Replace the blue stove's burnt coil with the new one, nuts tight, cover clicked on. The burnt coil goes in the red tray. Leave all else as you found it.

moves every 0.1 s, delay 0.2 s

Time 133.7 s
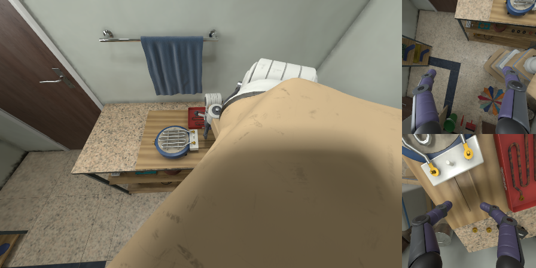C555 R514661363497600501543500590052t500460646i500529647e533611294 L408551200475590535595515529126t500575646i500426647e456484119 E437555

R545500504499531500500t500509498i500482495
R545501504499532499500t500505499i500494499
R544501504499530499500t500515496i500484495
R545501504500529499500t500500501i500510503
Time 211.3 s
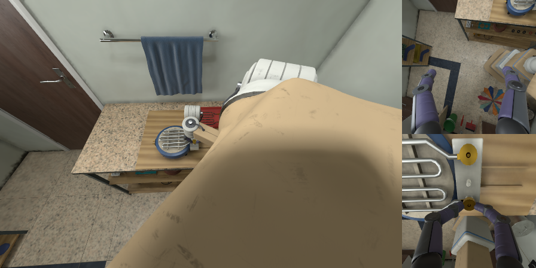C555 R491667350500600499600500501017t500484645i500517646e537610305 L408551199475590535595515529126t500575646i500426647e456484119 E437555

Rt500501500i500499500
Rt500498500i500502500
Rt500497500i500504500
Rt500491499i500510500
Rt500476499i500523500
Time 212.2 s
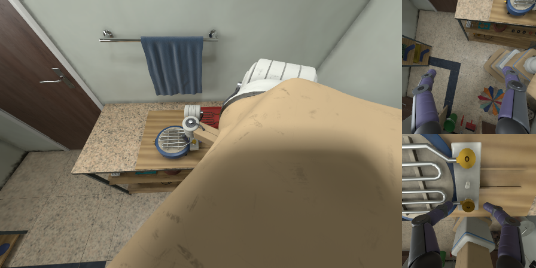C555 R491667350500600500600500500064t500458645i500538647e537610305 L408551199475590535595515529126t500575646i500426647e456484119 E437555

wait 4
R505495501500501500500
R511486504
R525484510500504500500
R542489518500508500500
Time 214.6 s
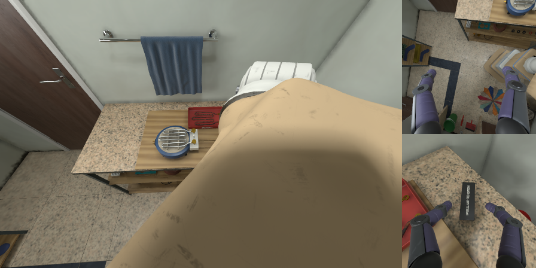C555 R567672387550568554575497434066t500458646i500541647e543610293 L408550200475590535595515529126t500575646i500426647e455484120 E437555

hold
hold
hold
hold
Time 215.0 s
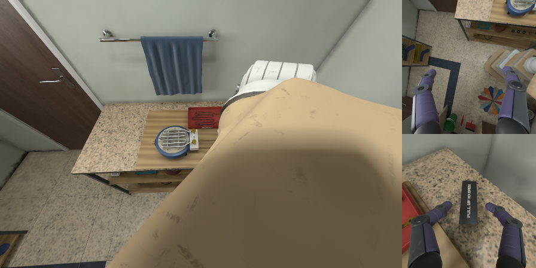C555 R568678388551565557575499434066t500458646i500541647e542610295 L408550200475590535595515529126t500575646i500426647e456484119 E437555

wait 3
R501502499
hold
R501501499501500500500
hold
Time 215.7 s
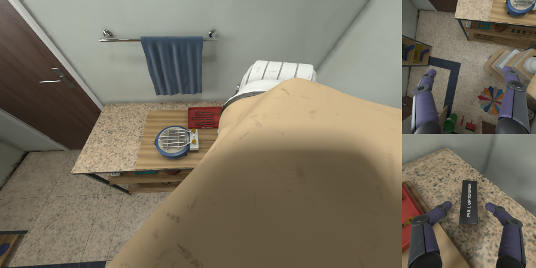C555 R568678388551565557575499434066t500458646i500541647e542610295 L408550200475590535595515529126t500575646i500426647e456484119 E437555

hold
R504507502t500501500i500499500
R508514506
R509518508500500501500
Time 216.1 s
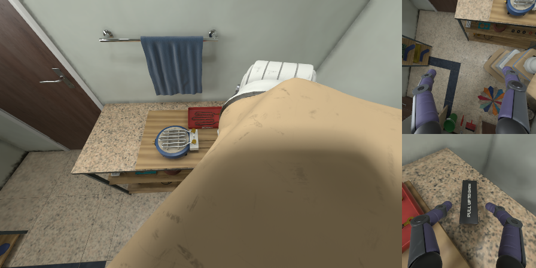C555 R568678388551564558575499434066t500458646i500541647e542610295 L408550200475590535595515529126t500575646i500426647e456484119 E437555

R509518508
R509517508
R508514507500499501500
R507512506
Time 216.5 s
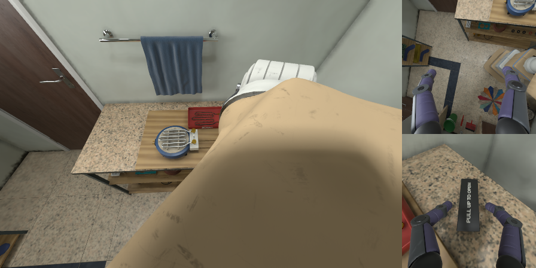C555 R571685391551564558575500434065t500459646i500540647e541610302 L408550200475590535595515529126t500575646i500426647e456484119 E437555

R506509504
R504505502
R502501499
hold
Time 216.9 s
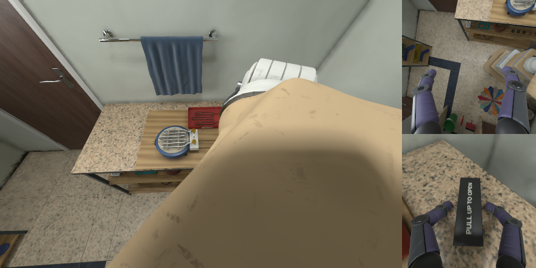C555 R574691394550564558576500435065t500459646i500540647e541608311 L408550200475590535595515529126t500575646i500426647e456484119 E437555

hold
hold
hold
R500499498
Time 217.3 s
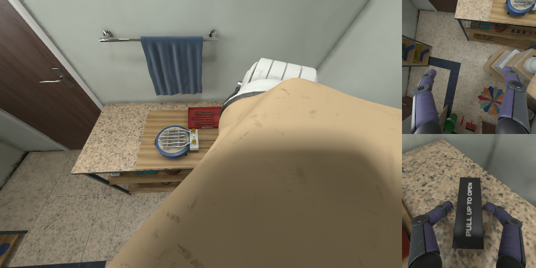C555 R574691395550564558576500435065t500459646i500540647e541608311 L408550200475590535595515529126t500575646i500426647e456484119 E437555

hold
R501499498
R501499498
hold
hold
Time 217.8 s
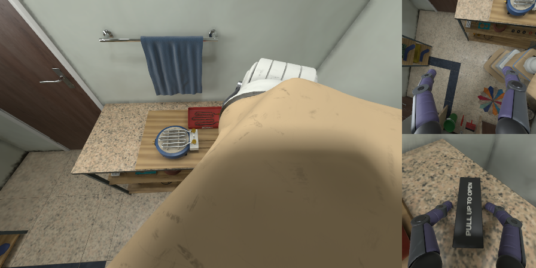C555 R574691394550564558576500435065t500459646i500540647e541608311 L408550200475590535595515529126t500575646i500426647e456484119 E437555

Rt500512500i500488500
hold
Rt500512500i500488500
Rt500501500i500498499
Rt500508498i500487497
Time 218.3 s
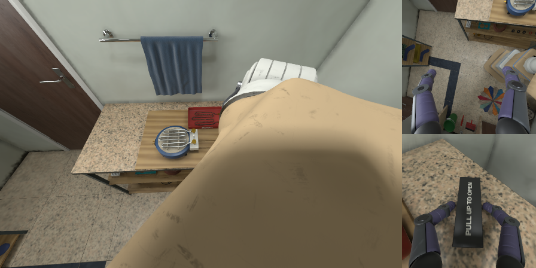C555 R574691394550564558576500435048t500468646i500532647e541608311 L408550200475590535595515529126t500575646i500426647e456484119 E437555

Rt500518494i500473490
Rt500528490i500461483
Ri500463483
Rt500527490i500462483
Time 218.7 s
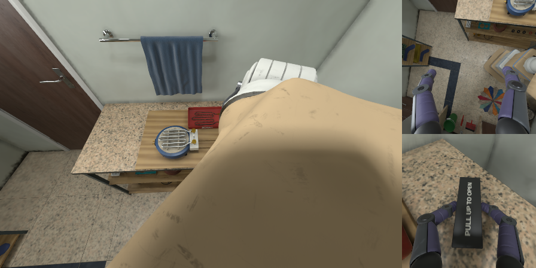C555 R574691394550564558576500435038t500472645i500527646e541608311 L408550200475590535595515529126t500575646i500426647e456484119 E437555

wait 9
R501492499
R501481499
R501469498
R501459498e504503482
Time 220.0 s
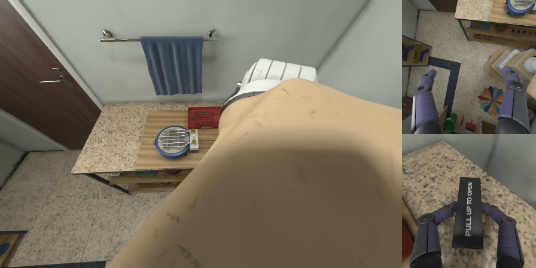C555 R574688394550564558576500435037t500473645i500527646e542608309 L408550200475590535595515529126t500575646i500426647e456484119 E437555

R501454498e505501486
R500452498e503500492
R494454496e497501497
R483458493e490502502
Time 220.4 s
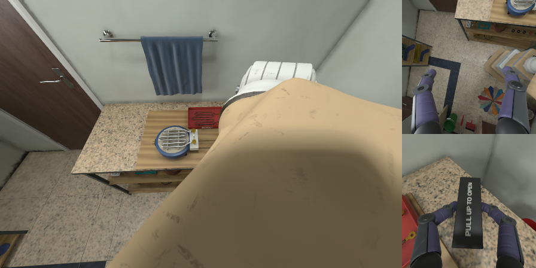C555 R574670394550565558576500435037t500473645i500527646e546610298 L408550200475590535595515529126t500575646i500426647e455484119 E437555

R469471486e480504504
R455485480500499499500e469505503
R447497476500495499500
R445501476500489499500
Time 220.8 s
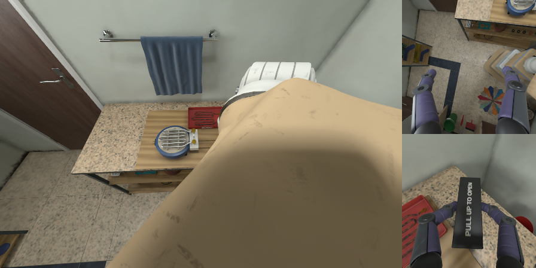C555 R563654390549565559576501435037t500473645i500527646e546610293 L408550200475590535595515529126t500575646i500426647e455484119 E437555

R445502475500483500500
R447502475500480500500
R448502475500479500500e491498482
R447502476500478500500e495498487
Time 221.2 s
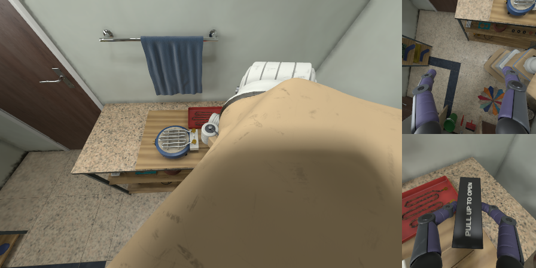C555 R539653379537565567587500452037t500473645i500527646e540610283 L408550200475590535595515529126t500575646i500426647e456484119 E437555

R447502477500477500500e501499496
R447502477500478500500e499500500
R448502477500480501500e494502506
R450504478500482501500e488504510
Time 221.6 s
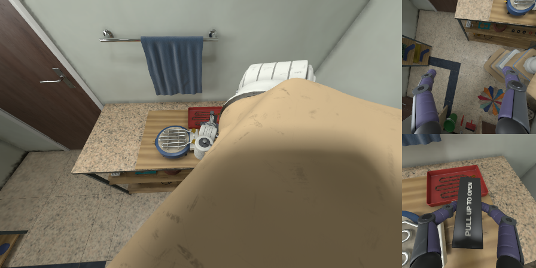C555 R514653369513565575599499483037t500473645i500527646e543608274 L408550200475590535595515529126t500575646i500426647e456484120 E437555

R459507482500487500500e482504509
R472511487500493500500
R486511493500497500500
R496507497
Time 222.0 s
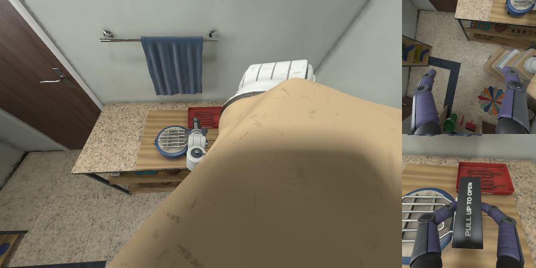C555 R493655361497564576600500505037t500473645i500527646e543608273 L408550200475590535595515529126t500575646i500426647e456484120 E437555

hold
hold
hold
hold
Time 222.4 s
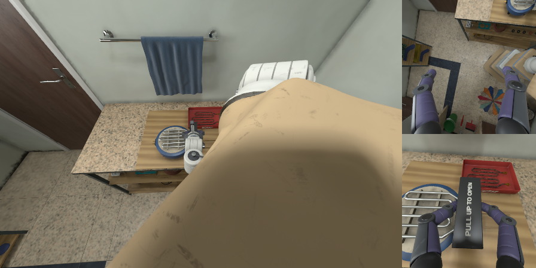C555 R490657359495564576600499506037t500473645i500527646e542608273 L408551200475590535595515529126t500575646i500426647e456484120 E437555

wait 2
R503501501
R503502502
R503502501
hold
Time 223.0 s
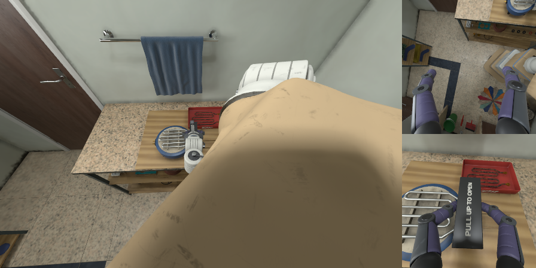C555 R490657360495564576600499506037t500473645i500527646e542608273 L408551200475590535595515529126t500575646i500426647e456484120 E437555

hold
R502509501500499501500
R502517501
R502521501
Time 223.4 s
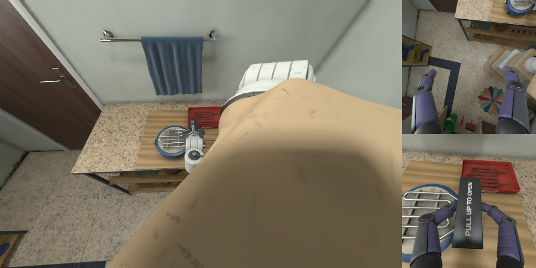C555 R490658360495564576600500507037t500473645i500527646e542608274 L408551200475590535595515529126t500575646i500426647e456484120 E437555

R502522500
R502519500
R502516499499499501500
R502513499
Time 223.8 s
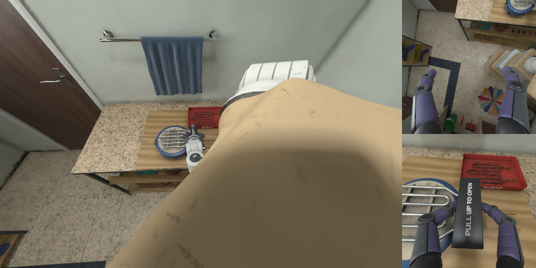C555 R491667360495564576600500507037t500473645i500527646e542609275 L408551200475590535595515529126t500575646i500426647e456484120 E437555

R502514499
R502514500
R503512500498500499500
R503508500
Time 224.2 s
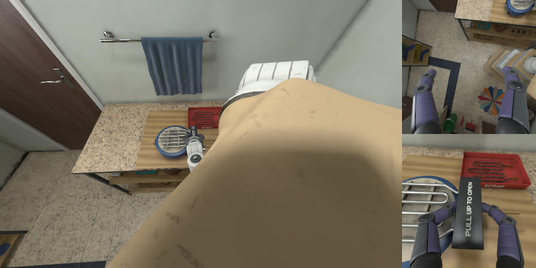C555 R490669362493563577600501507037t500473645i500527645e542609277 L408551200475590535595515529126t500575646i500426647e455484121 E437555

R503504500
R503501500
R503498500
R502498500
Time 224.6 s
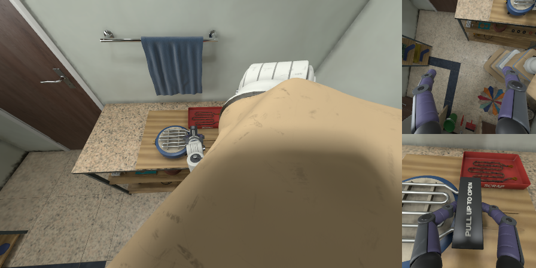C555 R490668361494564576600501507037t500473645i500527646e542609276 L408551200475590535595515529126t500575646i500426647e455483121 E437555

R502498500
hold
hold
R502499500t500520493i500470489
R502500500t500507498i500489497
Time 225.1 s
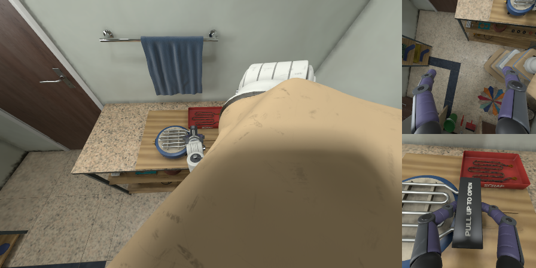C555 R490668360494565576600501507037t500473645i500527646e542609275 L408550199475590535595515529126t500575646i500426647e456484119 E437555

Rt500499500i500501500
Rt500497500i500503500
Rt500496500i500505500
R502500499t500483500i500517500
R503492496
R503481493e491502502
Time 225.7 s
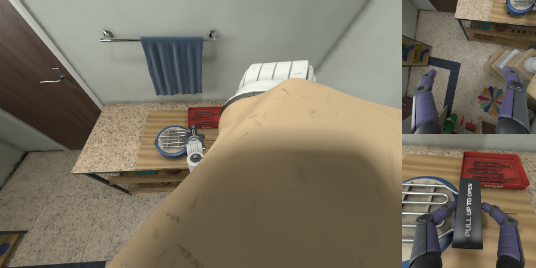C555 R490668361494564576600501507047t500468645i500531646e542609275 L408551200475590535595515529126t500575646i500426647e456484120 E437555

R503472490t500497500i500504500e492502502
R503465488e490502503
R503461486e485502501
R503460486e480503504
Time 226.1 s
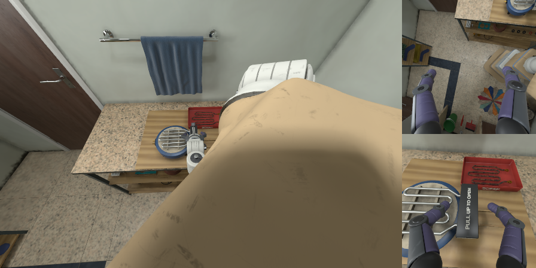C555 R491657357494565576600501508075t500454646i500545646e544608273 L408550200475590535595515529126t500575646i500426647e456484120 E437555

R502467488e478505508
R502478493e476504506
R502490497e477504504
hold
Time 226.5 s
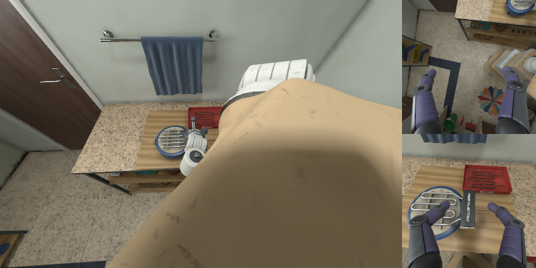C555 R491641352493565576600501508074t500454646i500545646e545608272 L408550200475590535595515529126t500575646i500426647e456484120 E437555

hold
hold
hold
hold
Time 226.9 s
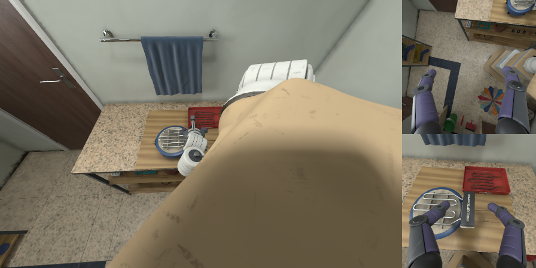C555 R491640351494565576600501508074t500454646i500545646e543608272 L408550200475590535595515529126t500575646i500426647e456484120 E437555

hold
hold
hold
hold
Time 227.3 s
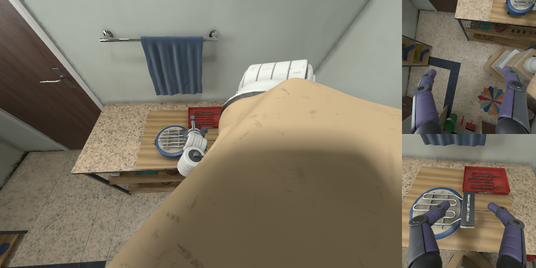C555 R491640351494565576600501508074t500454646i500545646e543608272 L408550200475590535595515529126t500575646i500426647e456484120 E437555

hold
hold
hold
hold
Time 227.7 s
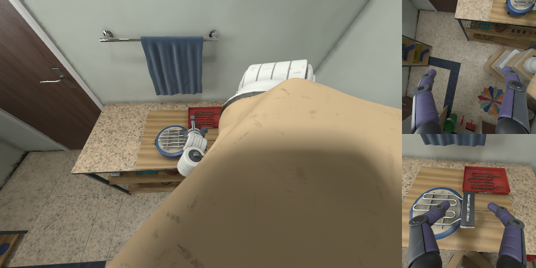C555 R491640351494565576600501508074t500454646i500545646e543608272 L408550200475590535595515529126t500575646i500426647e456484120 E437555

done
